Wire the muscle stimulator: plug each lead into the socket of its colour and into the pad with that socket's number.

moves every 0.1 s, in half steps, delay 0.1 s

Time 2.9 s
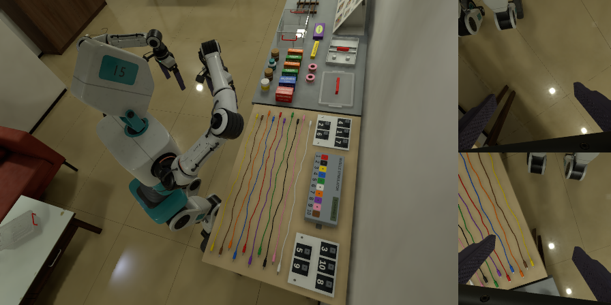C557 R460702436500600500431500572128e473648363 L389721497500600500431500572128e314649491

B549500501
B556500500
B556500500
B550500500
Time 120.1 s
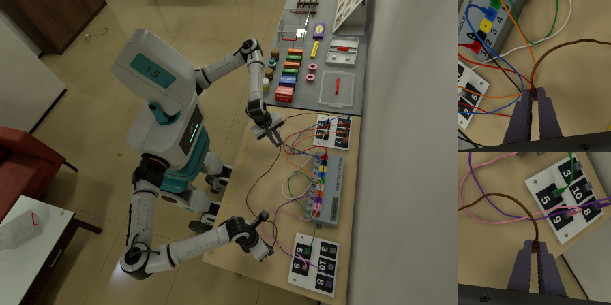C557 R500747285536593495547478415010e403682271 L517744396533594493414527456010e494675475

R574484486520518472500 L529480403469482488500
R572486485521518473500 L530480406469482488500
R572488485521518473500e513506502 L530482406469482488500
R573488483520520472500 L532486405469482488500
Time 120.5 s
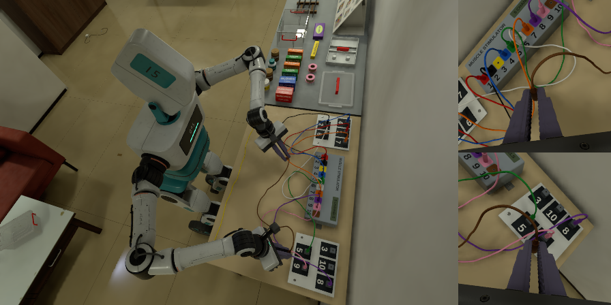C557 R516744282554584503530484406010e406684271 L523740375543588478424522439010e496677464

R573488483520520472500 L535486405469482488500
R572492485520518472500 L537488406469482488500
R572492485520518472500 L540488408470480486500e497514439
R572494485520518475500 L543490411470480486500e493516437
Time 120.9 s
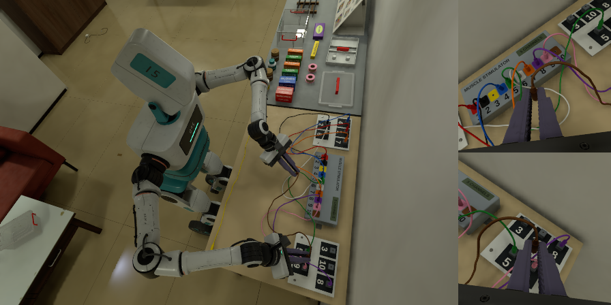C557 R532742279570571506514494401010e411687272 L531737354554577466435512425010e496680450

R574494486512512484500 L547492413469482488500
R576500485 L553494415471484489500
R575510487 L559500417483490493500
R566526486 L561514421
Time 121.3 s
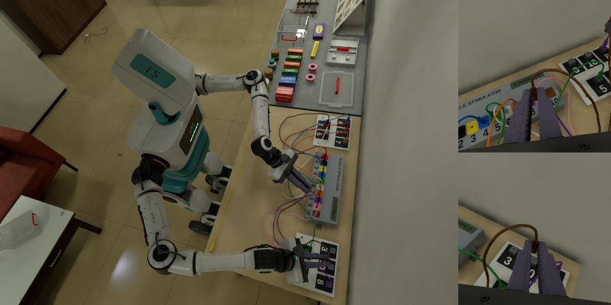C557 R549741276577564506507501400010e424691277 L541736335564565459446500416010e493686435

R540548492 L544546441
R513568499 L521576463500500497500
R495568504 L500578486
R484562506 L487566501
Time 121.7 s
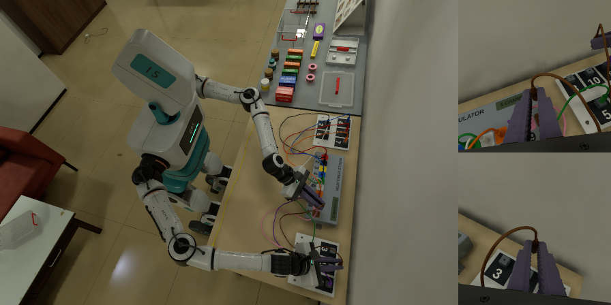C557 R556753274577564506507500400010e430698280 L549747324565564459447500415010e488696424

R481548506 L484550508
R485534504 L489538509
R492516501 L494520505
R497506500
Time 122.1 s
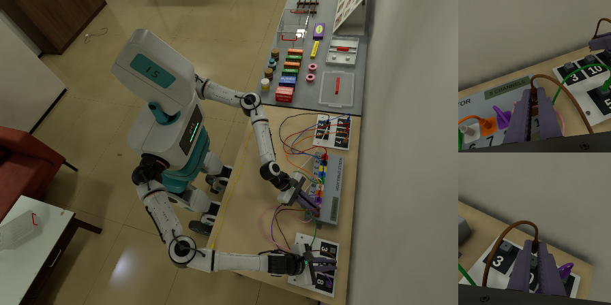C557 R553761275577563506507500400010e428701279 L546756324565564459447500415010e489699425

hold
hold
hold
hold
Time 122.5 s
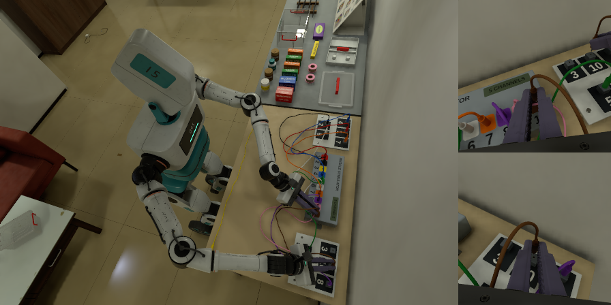C557 R552762275577564506507500400010e428701279 L546757325565564459447500415010e489699425

hold
hold
R500502497502500501500 L510500497
R501504496503500500500 L518502495498502499500
R500504497 L518508495
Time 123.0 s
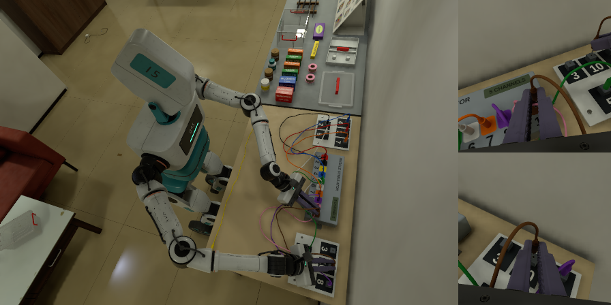C557 R552762275577564506507501400010e428701279 L547756324565564459447500415010e489699424

R500504500 L511512498
R500506500 L502512501
R500506500 L494510505
R500504500 L490506510
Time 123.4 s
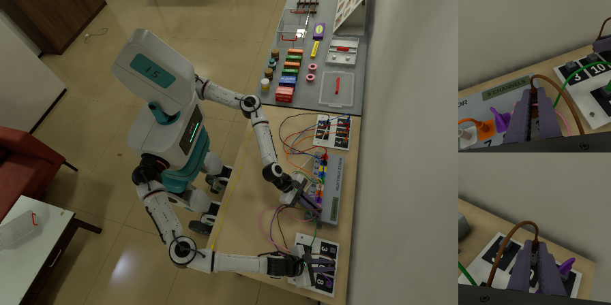C557 R552763275577563506507501400010e428702279 L548758324565563458446500416010e488701424

R500504500 L488504511
hold
hold
hold
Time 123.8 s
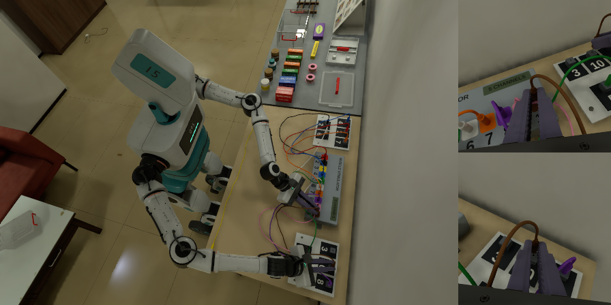C557 R552764275577563506507501400010e428702279 L546759325565563458446500416010e489701426

L500490500
L500478500e501478498
L500468500e502478497
Re504494501 L503462500e500480500
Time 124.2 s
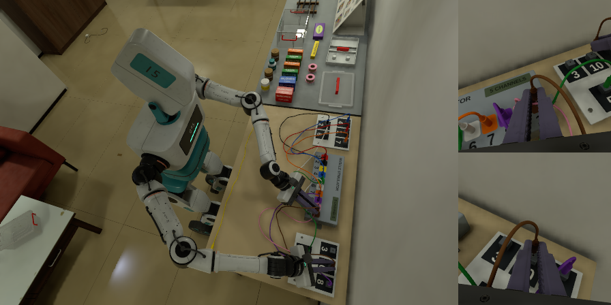C557 R552764275577563506507502400010e428702279 L546755325565563458446500416010e490698426

L507464497
L510470492
L515484489
L520494485
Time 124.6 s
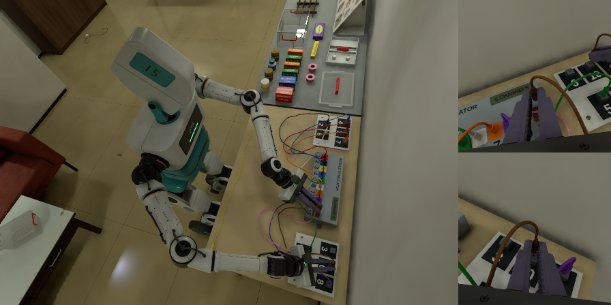C557 R552764275577563506507501400010e428701279 L548749324565564458446500416010e489695426

L520510485
L516522487
L512530494
L507534497
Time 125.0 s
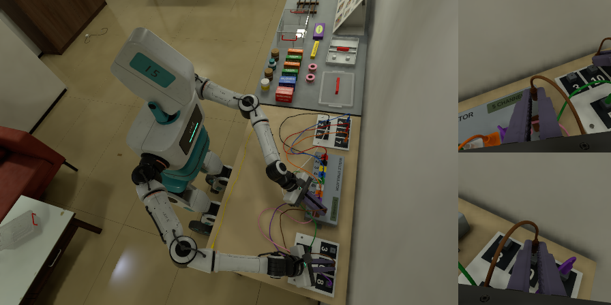C557 R552764275577563506507501400010e428701279 L552752321565564458446500416010e487697421

L500532500
L493524503
L487516508
L484510513
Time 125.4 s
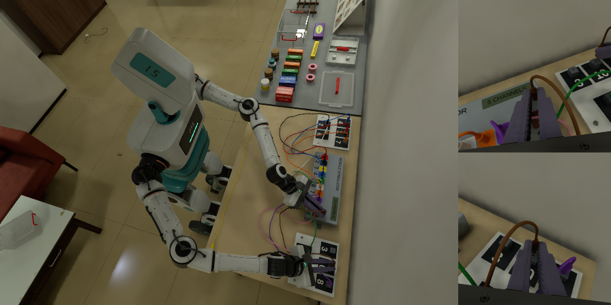C557 R552764275577563506507501400010e428701279 L552758322565563458446500416010e486701420

L482504515
L480502511
L483502510
L486502510
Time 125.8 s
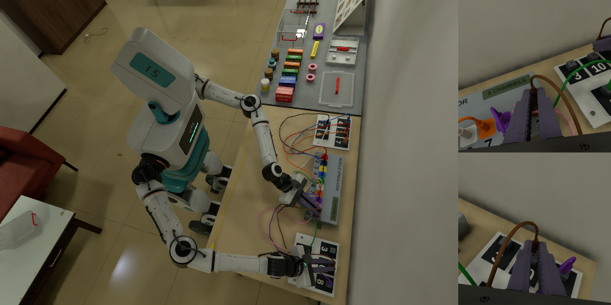C557 R552764275577563506507502400010e428701279 L548759324565563458446500416010e488701424

L491500506
hold
hold
hold
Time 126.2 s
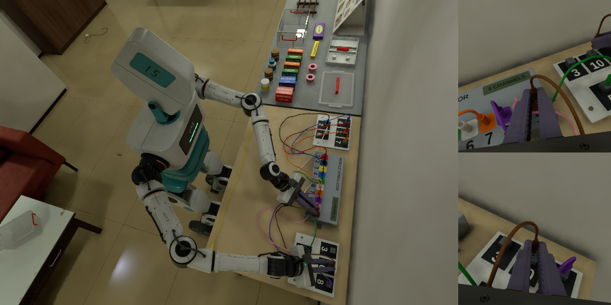C557 R552764275577563506507501400010e428701279 L546759325565563458446500416010e489700426

hold
hold
R501504498 L500504500502498501500
R501510498 L500508500
R500516500 L499512502
